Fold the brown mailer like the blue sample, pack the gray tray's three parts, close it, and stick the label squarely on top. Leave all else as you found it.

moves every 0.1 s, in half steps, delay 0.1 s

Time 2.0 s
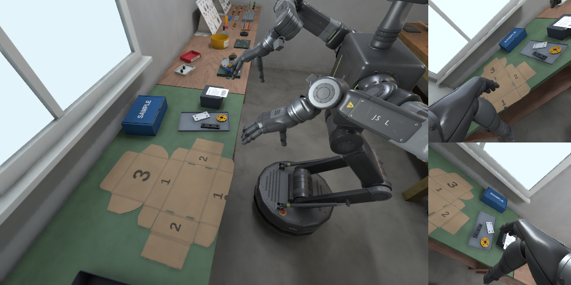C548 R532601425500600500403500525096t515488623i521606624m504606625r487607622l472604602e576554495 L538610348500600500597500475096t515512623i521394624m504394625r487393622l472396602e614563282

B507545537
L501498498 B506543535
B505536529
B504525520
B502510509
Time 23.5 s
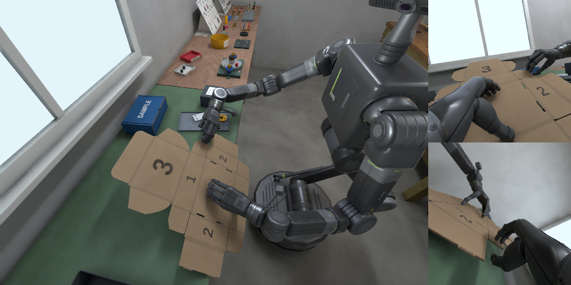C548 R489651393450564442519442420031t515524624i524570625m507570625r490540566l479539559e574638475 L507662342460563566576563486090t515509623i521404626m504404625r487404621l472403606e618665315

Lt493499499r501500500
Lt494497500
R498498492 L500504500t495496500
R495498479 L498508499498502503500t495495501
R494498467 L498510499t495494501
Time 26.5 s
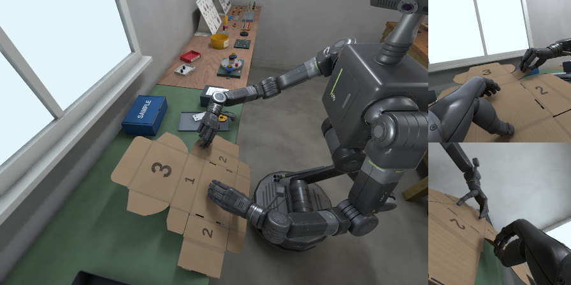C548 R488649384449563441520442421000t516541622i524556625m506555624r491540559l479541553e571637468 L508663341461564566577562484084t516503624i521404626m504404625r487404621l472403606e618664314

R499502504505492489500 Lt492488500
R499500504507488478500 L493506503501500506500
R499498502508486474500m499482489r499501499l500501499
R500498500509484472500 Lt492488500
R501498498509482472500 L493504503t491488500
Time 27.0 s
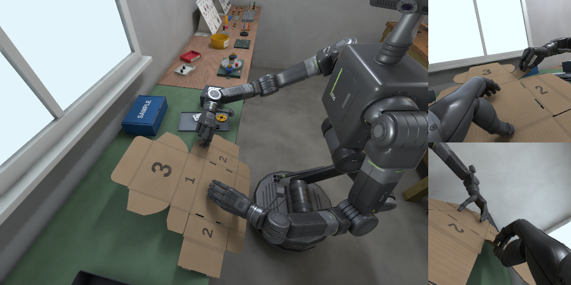C548 R488648384463570439519441421000t516540622i524555624m505555623r490541557l479541551e567633467 L508663341462564566576562484084t516503624i521404626m504404625r487404621l472403606e618664314

R502496497508484474500i496481490m500483490r500502499 L494504501501500503500
R506490492507486478500 L492504502500500500500
R507488486509486484500 L491504503499500494500t491488500
R505492479512488486500 L488504504496500488500
R502500479515492486500t504529484i499480490m500485492 L486506503495500482500r500500501
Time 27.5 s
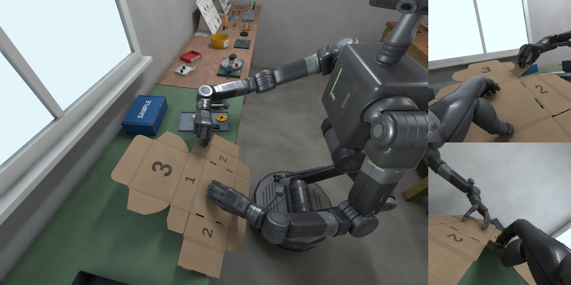C548 R489646382483578440519443420000t515542621i520554624m504553622r490543556l478541551e560623460 L508664341465566566579559483083t516502624i521404626m504404625r488403621l472403606e617664313

R501504484518498488500 L486506503495500482500t490488500
R502508487520502492500 L488506504496500485500
R503510488522504493500 L488508504497500486500
R505512486522504493500 L488508504496502485500
R508516481529508493500e489476498 L488510504494502477500r498500501
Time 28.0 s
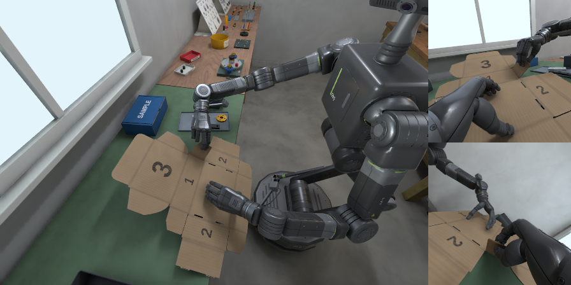C548 R489647379488588453514455412000t516541621i523554624m508553622r490543556l478541551e557617455 L507664341475573564587546482084t516503624i521404626m504404625r489404622l472403606e614662308

R510522478534512492500 L486512503493502471500
R514526476536518493500 L486514503494500469500t490486500r497500500
R516526472535520495500 L486516503493500471500
R522528471534522499500 L489518502493500471500r496499500
R522528471530524501500 L490518500493500475500t490484501
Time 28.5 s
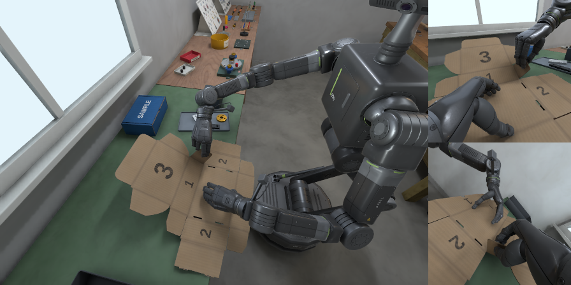C548 R490653375486597482499481402000t516541621i523554624m508552622r490543556l478541551e554611455 L505665342494580560595523480086t515504624i521404626m504404625r489405621l472403606e605659303

R520520478522522503500 L493516500496500485500r496498501
R518510481515518503500 Lt490483500
R517510485513516502500 Lr495499501
R517512482514518505500
R518516481514524507500
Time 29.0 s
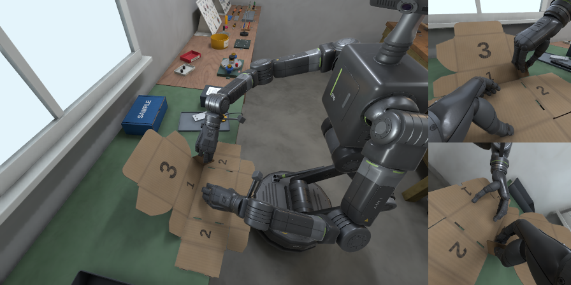C548 R492656371479598502482498402000t515541622i523553624m508552622r490543556l478541551e553607454 L505666342500581558597514479085t515503624i521404626m504404625r489403622l472403606e600657301

R519518479515528510500 Lt491483500r495499500
R516518480512526508500
R511518484508522506500e497490483 Lt492483500r495500500
R509516487505520506500i497483490m497487494
R508518488504520505500 Lt492483500
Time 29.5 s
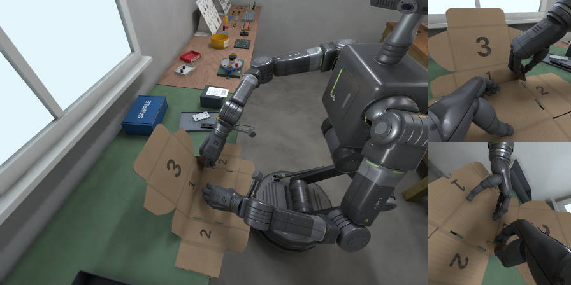C548 R495657368471594517462504408000t515541622i523552624m508552622r490543556l478541551e552604452 L505666342501581558597514479084t514503624i521404626m504404625r488403621l472403606e600657301

R508518488503520507500
R507518490503518507500i498481489m501487494 Lr495501501
R507520490503518507500 Lt493482500
R507522490503520509500
R505530486503524514500i497484491m504488495e511534469
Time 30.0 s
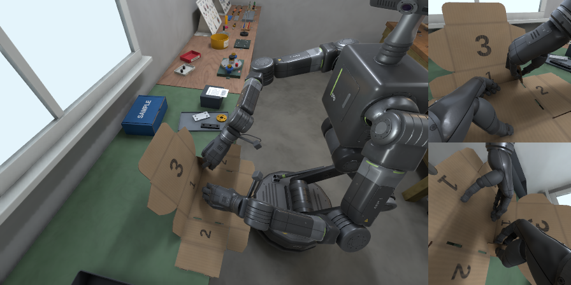C548 R496658366465591525447503415000t511541621i523552623m501553622r490543556l478541551e552604448 L505666342501581558597514479084t514503624i521404626m504404625r488403621l472403606e600657301

R503536485501524513500e515546467 Lr495502501
R501542491498516506500
R498544499i496482490m497485492
R497546505499502497500
R494544508t506532482i496484492m497487493 Lt494483501r495503501
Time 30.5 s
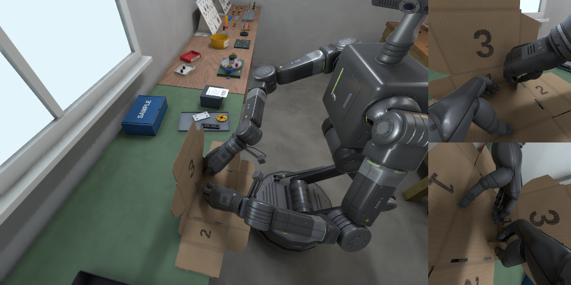C548 R497663362460587530437498423000t514541621i524554624m507552622r490543556l478541551e554610442 L506666342501581558597515479083t514502624i521404626m504404625r487402621l472403606e600657301

R493538510
Lr495504501
hold
Lr496505501
Lt495486501i500498500m500498500r496503501l500498499
R489532512 L493490493t494492501i500494499m500492500r495498501l500494497
R489528512 L494456481t495497501i500492499m500490500r495492501l500493496
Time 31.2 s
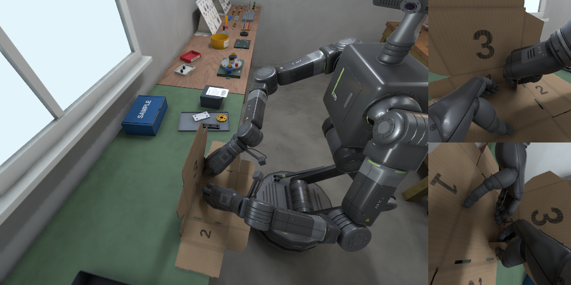C548 R497664362460587530437497423000t513541621i522554624m505552621r490543556l478541551e555611441 L506665342501581558597514478084t512500625i521401625m504401625r486400622l472401605e600657301

R491526513 L490442464494498498500t497501500i500493499r496493500
L491448450488500499500t500508498r502495499
L490464426479500498500t498513497r504499499
R503538514 L486470396475500498500t494519495r502500500e479458449
L487476384472500495500t497516496r502500500
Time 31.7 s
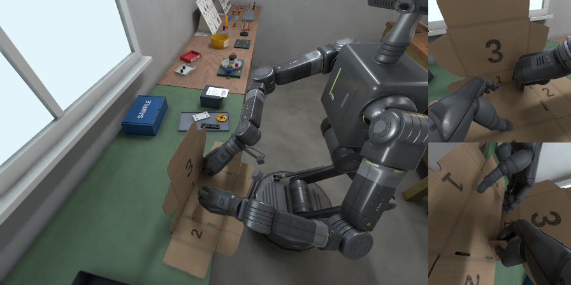C548 R496664362461587529437497423000t514544620i522557625m505553622r490543556l478541551e554611441 L503657330501586550597512478092t513502625i521395625m504394625r486393622l473399604e597652295

L482490398471500497500t503507499
L480490402471500497500
L481492404471500497500
L477492406472500498500
L470494416474500499500
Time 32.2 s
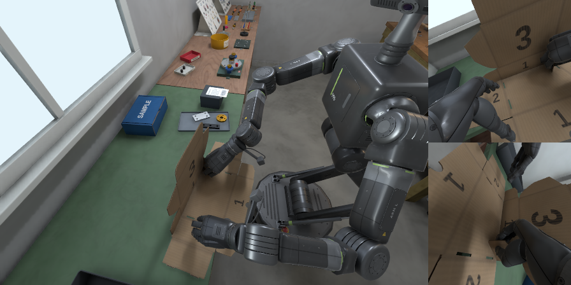C548 R496664362460587530437497423000t514544620i522557625m505553622r490543556l478541551e554611441 L500654302503596528597504477096t514512623i521396625m504394625r487393622l473399604e592641283

L452494446478500500500
L432496475481500499500
L420498501484500501500
L418500514489500502500
L439504519493500503500
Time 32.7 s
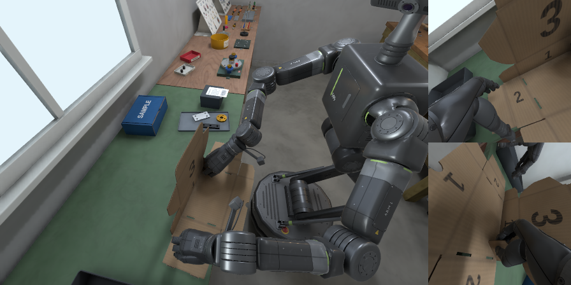C548 R496664362460587530437497423000t514544620i522557625m505553622r490543556l478541551e554611442 L485653292503599512597500476096t515512623i521396625m504394625r487393622l473399604e581632281

L468510519
L494522527
L506534541
R497520512 L525530534498500499500
R497512512 L544516513498500496500
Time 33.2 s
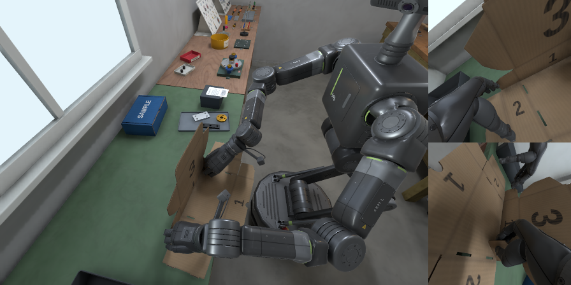C548 R496664362460587530437497423000t514544620i522557625m505553622r490543556l478541551e554611442 L481659299503599510597500476096t515512623i521396625m504394625r487393622l473399604e575633286

R497506512 L560504500499500494500
R497500512 L568500503
R498500511 L570500521497500501500e561520481
Rt506529483i498480491m500485492 L568502542495500504500e562526491
R499510509 L556504563494500508500
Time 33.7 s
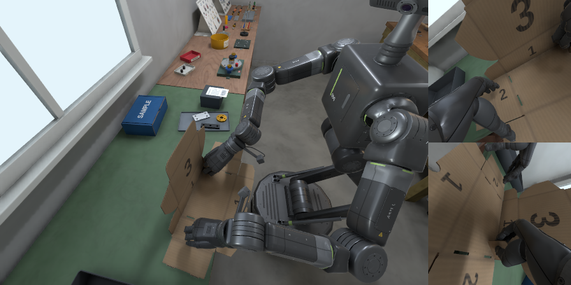C548 R496662363461587530437498423000t514544620i522556625m505554623r490543556l478541551e554610442 L496660302504600508597498476096t515512623i521396625m504394625r487393622l473399604e588637281

R499512509 L540502573494500513500
R499522509 L516502579494500515500
R499532509i502482491m498484491 L495502579494500515500
R498532511 L478500567497500515500
R498528511 L467500555498500513500
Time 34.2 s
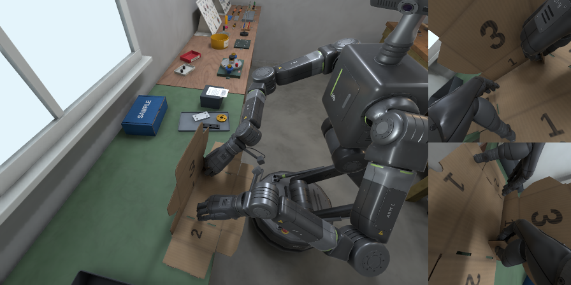C548 R496663363460587530437498423000t515543621i525556625m507553622r490543556l478541551e554611442 L502660320491600503597509476096t515512623i521396625m504394625r487393622l473399604e596644285

Rt504530482i493482492m497486493 L472500534502500508500
hold
L495500504500500500500
Ri490485492
hold
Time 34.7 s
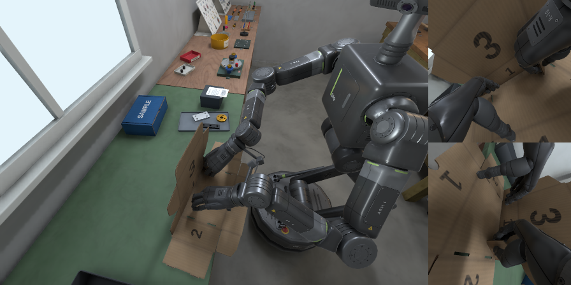C548 R496663363460587530436497423000t517542621i526555624m509552622r490543556l478541551e554611442 L497660325486599503596514476096t515512623i521396625m504394625r487393622l473399604e592647290

Ri494483491
hold
L496502499
L494504498
hold
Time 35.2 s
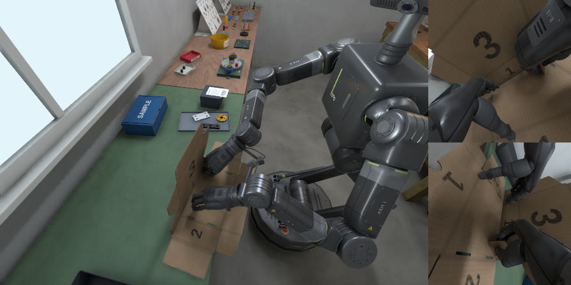C548 R496663362460587530436497423000t515542621i524555624m509553622r490543556l478541551e554611442 L497661325486599503596514476096t515512623i521396625m504394625r487393622l473399604e592647290

L496500502
hold
hold
L493492461503508495500
L487482421506516487500
L479474396507516486500
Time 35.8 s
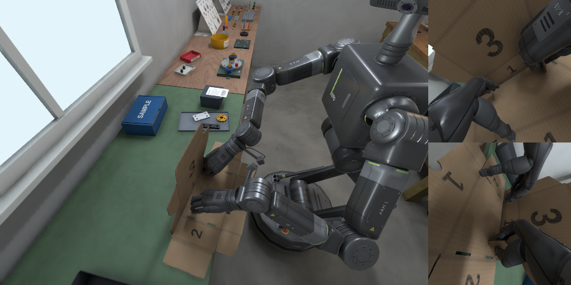C548 R496663363460587529436497423000t516542621i524555624m509553622r490543556l478541551e554611442 L496660320489599505596512473096t515512623i521396625m504394625r487393622l473399604e592646288

L475476398507512486500e475454469
L470480402503506488500e470460480
L465482406501502491500e464462485
L463486412501500491500
L459488421500500493500
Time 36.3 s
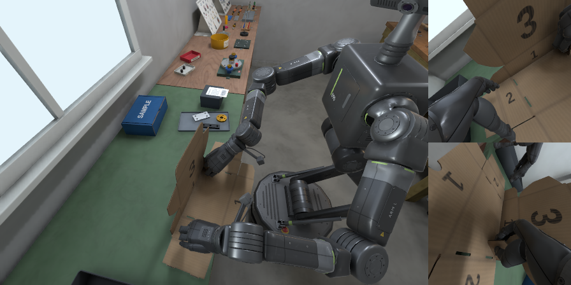C548 R496663362460587530436497423000t515542621i524555624m509553622r490543556l478541551e554611442 L489655293501600510594503466096t515512623i521396625m504394625r487393622l473399604e583632280

L454492447499500494500
L447498478
L438506506497500498500
L433512520491500499500
L443522526488500499500
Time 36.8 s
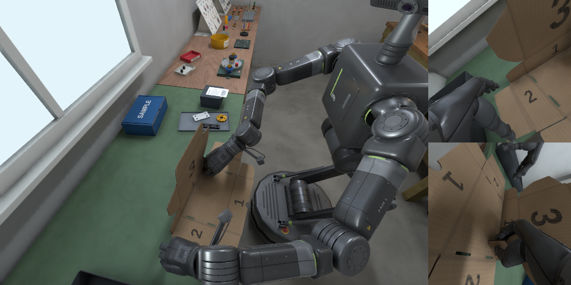C548 R496663362460587530436497423000t515542621i524555624m509553622r490543556l478541551e554611442 L478654287504600509594499466096t515512623i521396625m504394625r487393622l473399604e572626283

R500526510 L457532527487500498500
R499520509 L478540521485500497500
R499512509 L493544517487500498500
R499506509 L502542511492500497500
R499502509 L507532505
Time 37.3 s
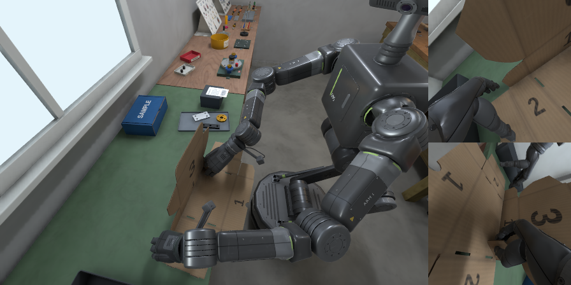C548 R496663363461587530436498423000t516542621i524555624m509553622r490543556l478541551e554611442 L471664291506600498594494466096t515512623i521396625m504394625r487393622l473399604e565626290

R499502509 L517516500
R500504507 L527504496
L532502495500496500500
L533502494498492499500
L534502497498490499500m500503501
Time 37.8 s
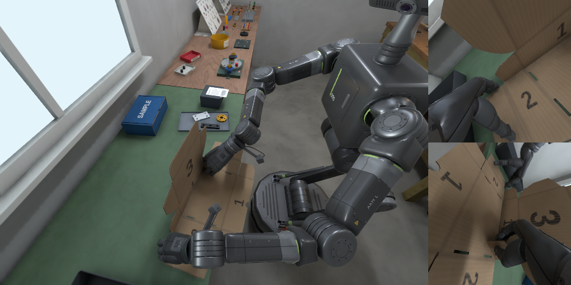C548 R496662363462587530436498423000t516542621i525555624m509553623r490543556l478541551e554611442 L475667291506600498595494468096t515512623i521394624m504392625r487393622l473399604e569630288

L534502497499490497500
L534502497499490497500i501501500m500505501
L531502497499490497500m500507502
L527502499499492497500m500508502
L523502499499494497500m500509502
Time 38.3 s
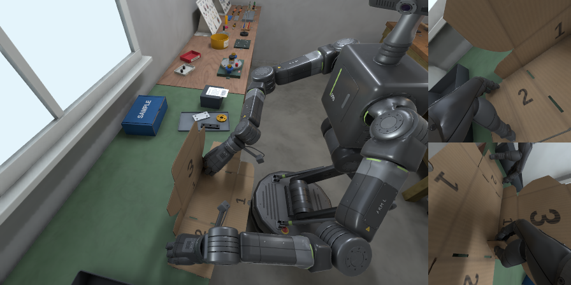C548 R496662363462587530436498423000t516542621i525555624m509553623r490543556l478541551e554611442 L482666290505600498597494476096t515512623i521397625m504389624r487393622l473399604e577632284

Li500496499m500509502
Lm500510502
Li500495498
Lm500511502
Li500498499
Lm500512502
Li500498499m500513501
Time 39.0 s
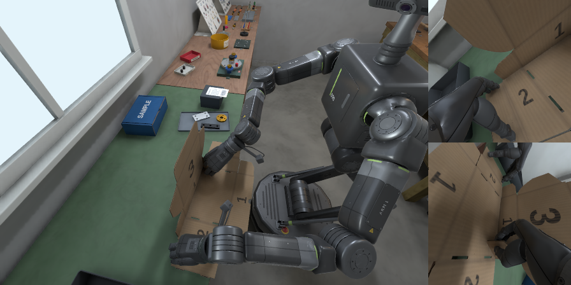C548 R496662363461587530436498423000t516542621i525555624m509553623r490543556l478541551e554611442 L484666290505600498597495478096t515512623i521396625m504391625r487393622l473398604e580633283

L502496501i500497499
L495484504m501512501
L481476506504502498500i500495498
L467474509507504500500i500498499m501504501
L462482513508504503500m500495500
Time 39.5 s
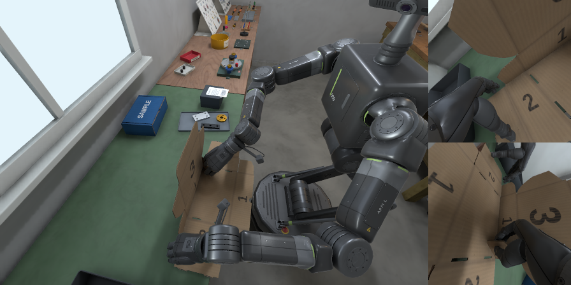C548 R496662363461587530436499423000t516542621i525555624m509553623r490543556l478541551e554611442 L481664290506600500597494477096t515512623i521395625m505403626r487393622l473398603e577632283

L470486516508504503500m499491499
L482490519507504505500i500497499
L496490527507502505500m500496499
L508492534508500503500m500498500l499498499
L513492541508500503500
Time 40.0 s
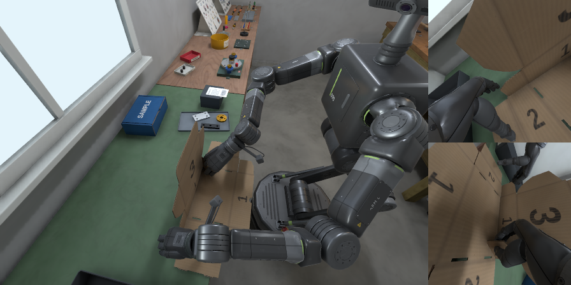C548 R496662363461587530436498423000t516542621i525555624m509553623r490543556l478541551e554611442 L476661295504600506597498474096t515512623i521396625m504394625r487393622l473398603e571631287

L523494533506500502500
L538494512504500498500
L556496497501500496500
L567498495499500494500
L573500511498500499500
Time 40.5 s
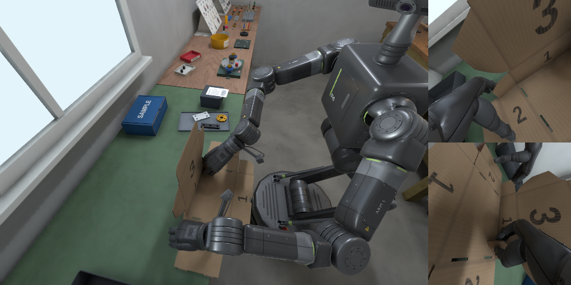C548 R496662363462587530436499423000t516542621i525555624m509553623r490543556l478541551e554611442 L485660300504599509597498474096t515512623i521395624m504393625r487393622l472396602e578634285

L573500528496500502500
Ri495483492m496485491 L567502551494500508500
R501508506 L551502571494500513500
R501514506 L528502582494500515500i501499500
R500524507 L504500583494500515500
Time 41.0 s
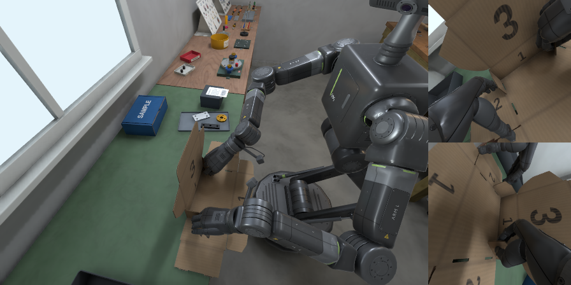C548 R496663363461587530437498423000t514543620i518555624m506553623r490543556l478541551e554611442 L500661312497600505597505475096t515512623i520395624m504394625r487393622l472396602e594640281

R502528508 L485500575496500517500
L471498560500500514500
Ri502482491m499485492 L470500540500500510500
L482500519
L493500507
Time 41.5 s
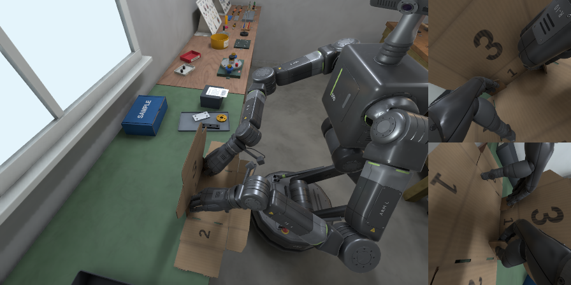C548 R496664362461587530437498423000t513543620i518555624m506553622r490543556l478541551e555612442 L496661324486599503596514475096t515512623i521394624m503398626r487393622l472396602e591644287

Lm502494499
hold
R499522509 L502500504500504500500m502493498
R499516509 L536498498501510503500m503492498
R498510511 L576498489502518504500m503492498e582492459
R498504511 L601500484503522507500e608486453
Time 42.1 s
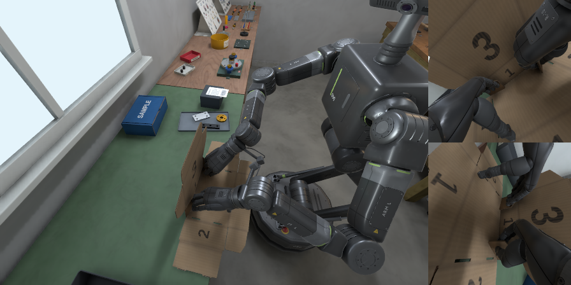C548 R496664362461587530437498423000t514543620i519555624m506553622r490543556l478541551e555612442 L500661324485599504595516472096t515512623i521394624m505392625r487393622l472396602e594645286

R498500511 L607500486504522508500m500501500e619482458
R498500511 L608504491508518510500m499503501e631484476
R499502509 L608510494511514512500m498504501e643490496
L609516497514510515500
L609518497516508516500
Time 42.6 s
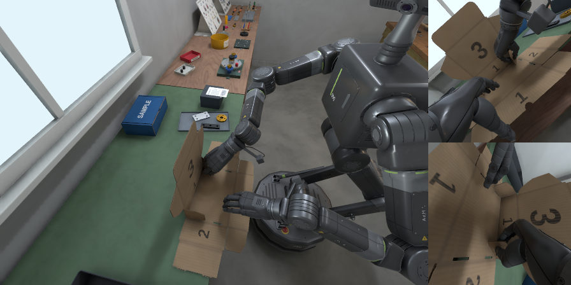C548 R496663363462587530437499423000t514543620i519555624m506553623r490543556l478541551e554611442 L526662322476596514587527459096t515512623i521394624m504393625r487393622l472396602e625642279

R498514506 L608518499518508517500
R498520506 L603520498518508517500i500501500e639452534
R500526507e503506495 L588526499514506515500e611458540
R497526508 L568536503515504513500e583478549
R497526508 L538558509516502511500i500499500e546514560
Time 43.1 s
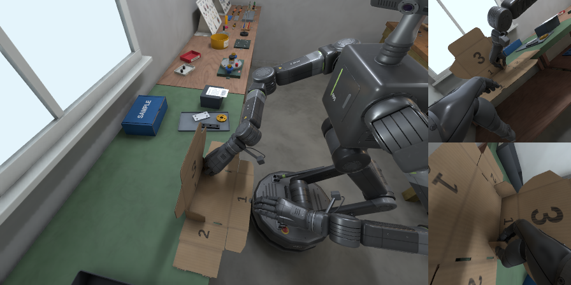C548 R496664363461587530437498423000t513543620i519555624m506553622r490543556l478541551e554611442 L553668322463588530578547460096t515512623i521395624m504394625r487393622l472396602e665633290

R497526508 L513578513516500511500
L496582519516500511500
L490574522515498510500
L478548521510496507500
L468520522503492502500
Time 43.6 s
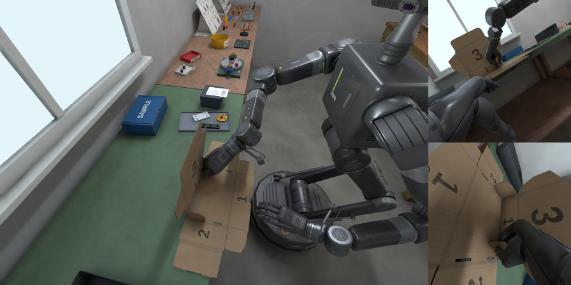C548 R496664362460587530437497423000t513543620i519555624m506553622r490543556l478541551e554611442 L554685326455580540574559468096t515512623i521394624m504394625r487393622l472396602e666643305

L462496520500490500500
L459480521501490498500
L464464517501492498500
L469450513498494499500
L472436512494490498500
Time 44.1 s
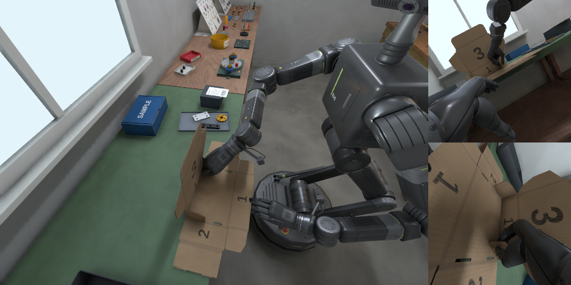C548 R496664362460587530437498423000t513543620i519555624m506553622r490543556l478541551e554611441 L545682330452579538576559474096t515512623i521394624m505397626r487393622l472396602e661647305

L470424516491488496500m499496499e487500487
L463422523486484493500r501496499e475544551
L454430524482480488500m500494499r501496498e452576595
L443444524479476485500m501493499r501496499e420578585
L433460524478478483500r501496499e393564546
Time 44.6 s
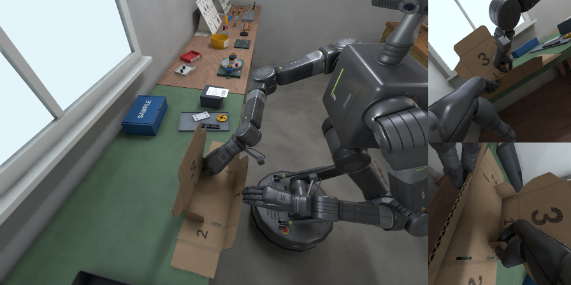C548 R496664363460587530437498423000t513543620i519555624m506553622r490543556l478541551e554611442 L537666334453585523583551479096t515512623i521394624m503397626r488394622l472396602e656653310

R497526508 L426476522480482479500m501493499r500498499e372552524
L428490521482486473500m501494498r500499499e363540520
L447498514489490478500i499497499
L473498508i499497499r500501501
L515502489500506500500
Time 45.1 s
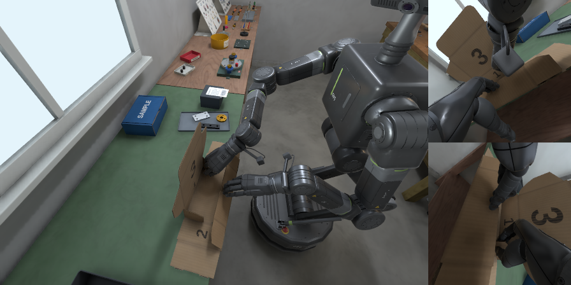C548 R496664362460587530437497423000t513543620i519555624m506553622r490543556l478541551e554611441 L523662338467594506593533484096t515512623i521394624m505394625r488392621l472396602e626665319

L550502469504518508500i501500500m499494499
L564512452504516512500i500501500
L560524444501504516500m499499501
L535528434499498512500m499500501
L510522425m500502501
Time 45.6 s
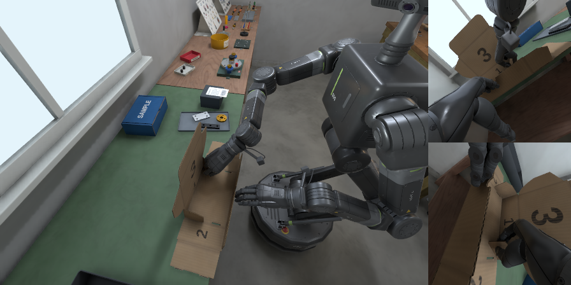C548 R496664362460587530437498423000t513543620i519555624m506553622r490543556l478541551e554611441 L535664328459590511588543478096t515512623i521395624m504389624r488393622l472396602e645658310

L490514416m500504500
L483512411m500504500e499466438
L482510410
L482510410499498497500
L486506435
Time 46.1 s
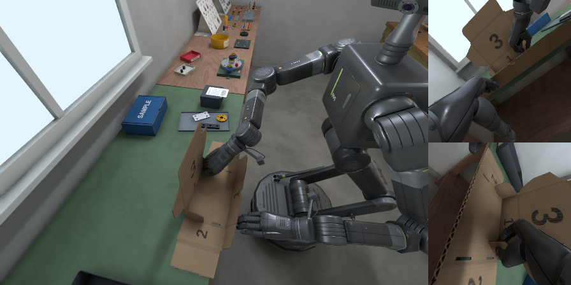C548 R496664362460587530437498423000t513543620i519555624m506553622r490543556l478541551e554611441 L533668304458590510588543478096t515512623i521394624m504393625r488393622l472396602e649646292

L493504471
hold
L498500503
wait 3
Lr499501500
Li501500500m501500500r499512501l500503502
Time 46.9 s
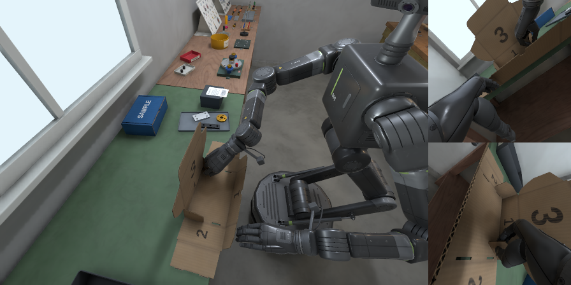C548 R496664362460587530437498423000t513543620i519555624m506553622r490543556l478541551e554611442 L532669300459590510588543479096t515512623i521394624m504394625r488393622l472396602e649644290

Li502500500r500541494l503527507
Li503500500m502500500r502561468l506556494
Lr503549450l507558464
Lr502522457l504533455
Ll500506469
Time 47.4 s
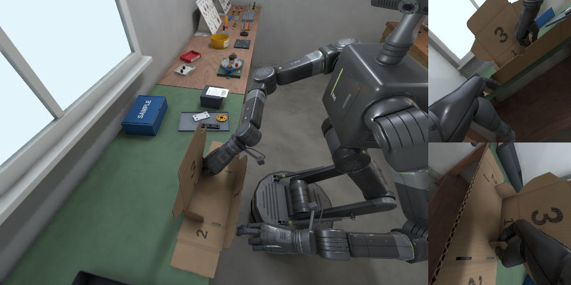C548 R496664362460587530437498423000t513543620i519555624m506553622r490543556l478541551e554611442 L532669300459590510588543479096t515512623i524395624m506394625r490460575l479462574e649644290

Ll500499487
Lt500499500i500503501m500502500r500499496l501499494
L483500479499502497500t500496501i500507501m500506500l501500497
L469502447497504493500t500495501
L456498436497504491500t500496501i500502500m500501500r500500499
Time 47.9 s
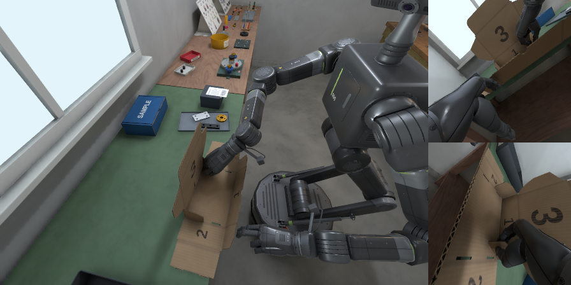C548 R496664363460587530437497423000t513543620i519555624m506553622r490543556l478541551e554611442 L531669297460591510588542478096t515509624i524400625m506398625r490460567l479461560e648644289

L455494449498502492500t500490502i500504501m500503501r500500498l500500499
L447482478497502493500t500498500i500500501m500503500r500500499l500501500
L437472508497502491500
L434462537495502487500i500499500
L438458555494504481500
